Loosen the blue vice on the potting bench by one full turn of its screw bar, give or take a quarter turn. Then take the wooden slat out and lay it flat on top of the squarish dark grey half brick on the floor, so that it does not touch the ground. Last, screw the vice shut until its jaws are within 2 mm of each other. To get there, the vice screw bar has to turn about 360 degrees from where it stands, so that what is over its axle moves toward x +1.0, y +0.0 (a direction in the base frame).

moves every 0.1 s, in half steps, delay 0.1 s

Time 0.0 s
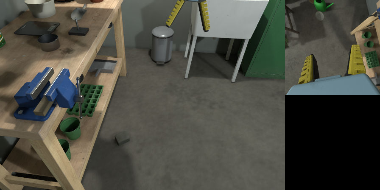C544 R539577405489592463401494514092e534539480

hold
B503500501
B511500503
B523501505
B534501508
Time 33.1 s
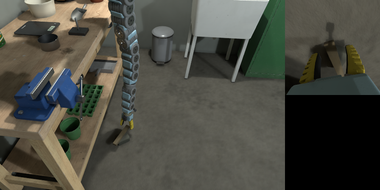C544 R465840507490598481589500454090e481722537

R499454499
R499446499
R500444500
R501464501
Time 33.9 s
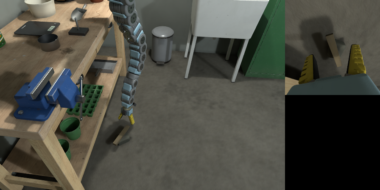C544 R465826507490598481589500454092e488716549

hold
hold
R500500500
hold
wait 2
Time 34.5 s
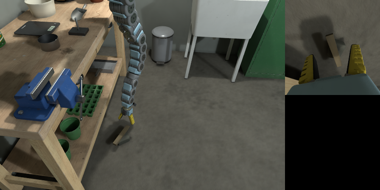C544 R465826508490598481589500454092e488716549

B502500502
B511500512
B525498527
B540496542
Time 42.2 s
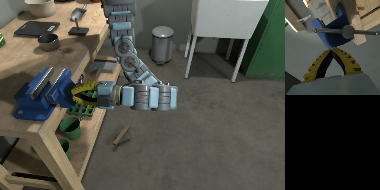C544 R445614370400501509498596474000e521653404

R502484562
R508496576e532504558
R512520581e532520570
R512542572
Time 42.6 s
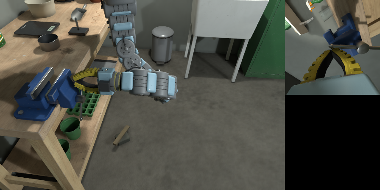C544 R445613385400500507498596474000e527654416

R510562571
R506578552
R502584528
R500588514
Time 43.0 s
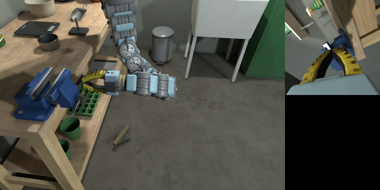C544 R447625394400500508498596473000e528664427

R497586491e480546520
R492580463e480534500
R489568440
R487552429
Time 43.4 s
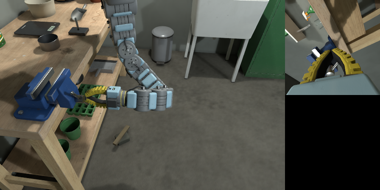C544 R446643388400499509497596473000e521676429

R487538423
R484512418
R487486409
R487464415
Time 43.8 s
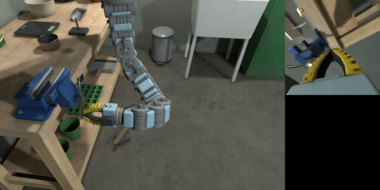C544 R443647372400500510497596474000e516674415

R488446425
R489430440
R492416463
R495410480e509440469
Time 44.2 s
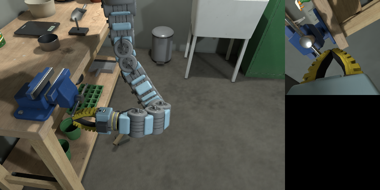C544 R442634362400500509498596474000e514663402

R496408496
R497412523
R502428551
R506440564
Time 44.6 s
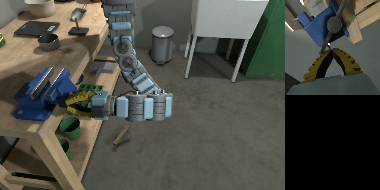C544 R442617366400501508499596474000e517654401

R506452569
R509482581
R512508592e532516564
R512528589
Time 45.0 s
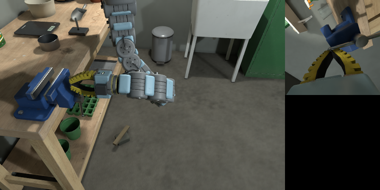C544 R443611380400501508499596473000e522653408

R510548577
R509564567
R505578545
R501584524
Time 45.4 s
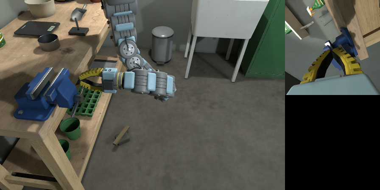C544 R445624395400500507498596473000e525666427

R498586510
R496586487e483544517
R492578457
R491564439
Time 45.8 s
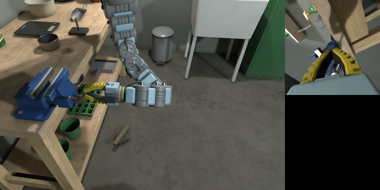C544 R445641392400499509497596473000e521676431

R487542426
R487526429
R491506450
hold
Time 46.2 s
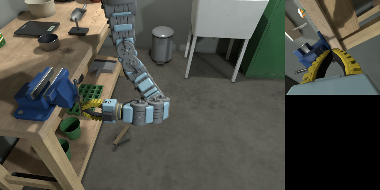C544 R443647378400500509497596474000e516677421

hold
R500500503
R499498493
R495496463
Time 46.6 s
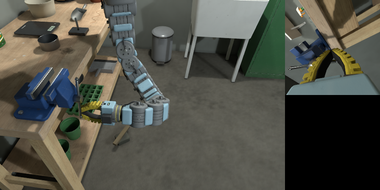C544 R443647378400500509498597474000e516676420

R491490433
R488470416
R488444422
R489426443
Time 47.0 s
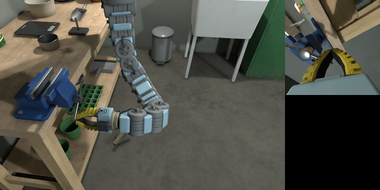C544 R441641364400500509498596474000e513669407

R492418466e502438456
R496414484
R497410503
R501416533
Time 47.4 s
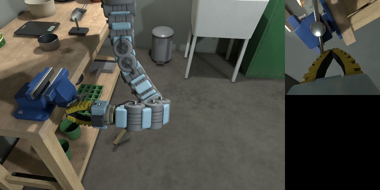C544 R440623361400500509498596474000e514658400

R504432552
R505444565
R506454569
R510488585
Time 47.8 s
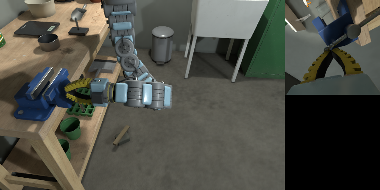C544 R441611374400501508499596473000e519653405

R512512592e532518564
R512534586e527532571
R510550574e515546569
R508566559e501558566
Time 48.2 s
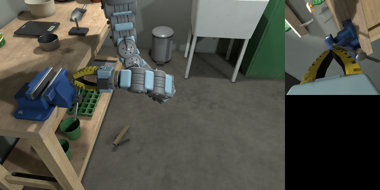C544 R444617391400500508498596474000e525660420

R504580544
R500586520
R497588508
R495586480
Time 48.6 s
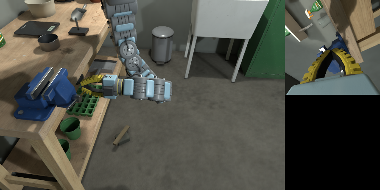C544 R444632396400499508497596473000e522670429

R492576455
R489560435e482516470
R488548428
R487528423
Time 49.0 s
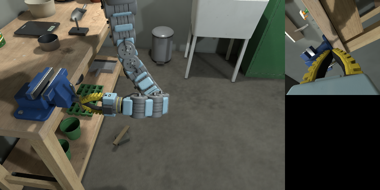C544 R442647384400499509497596473000e516679425

R486502414
R487476409
R488458416
R490438432
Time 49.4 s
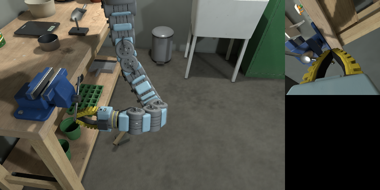C544 R440644367400500509497596474000e512672409

R489424449
R493416470
R496412484e509444472
R498410510
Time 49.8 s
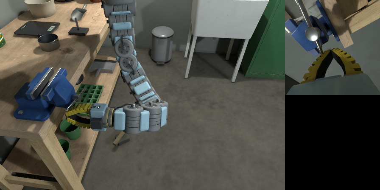C544 R439627360400501509498596474000e512661400

R501418535
R504434558
R505444568
R508466574
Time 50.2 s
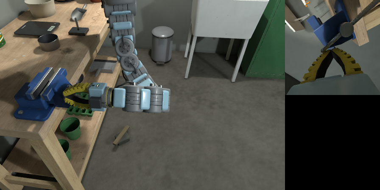C544 R439614369400501508498596474000e515655401

R512490586e533508554
R512516592e529524564
R512534584
R510554574
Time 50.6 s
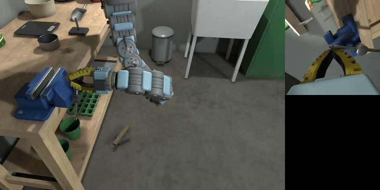C544 R442614388400500508498596473000e522659416

R506570558
R502580540
R500586520e487558549
R499588504
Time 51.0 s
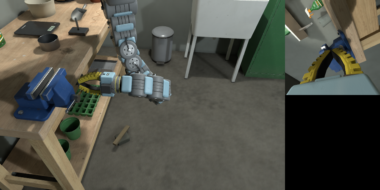C544 R442630396400499508497596473000e520672429

R495584477
R489566446
R487546435
R491528456
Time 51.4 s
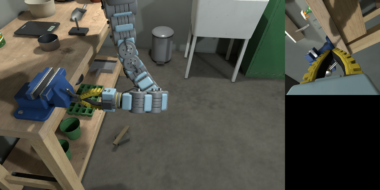C544 R441644387400499509497596473000e515679426

hold
hold
hold
hold
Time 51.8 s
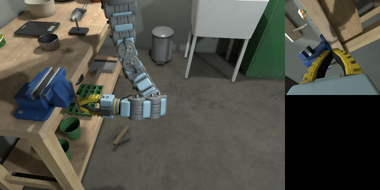C544 R441646386400500509498596474000e514679425

hold
R495512466
R491520431
R487504412
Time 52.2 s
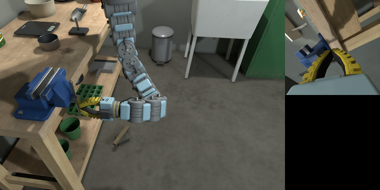C544 R440648379400500509497597474000e512679420

R486478414
R488454422
R488436433
R491422453e502440448
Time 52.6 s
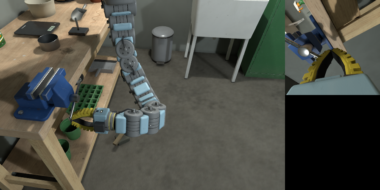C544 R438640363400500509498596474000e509670405

R495414474e508438459
R494410489
R497408511
R501420541
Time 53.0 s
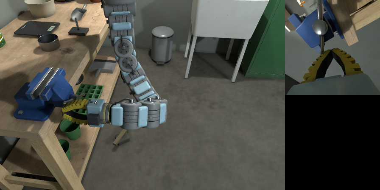C544 R437621362400501509498596474000e511658399

R505436559
R505446568
R508468576
R512496589
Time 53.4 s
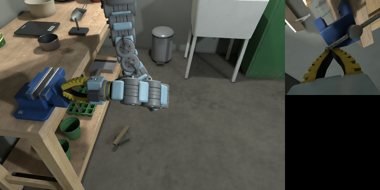C544 R439611376400501508499596473000e516655405

R510518591e526526564
R509538581
R509556569
R505572554
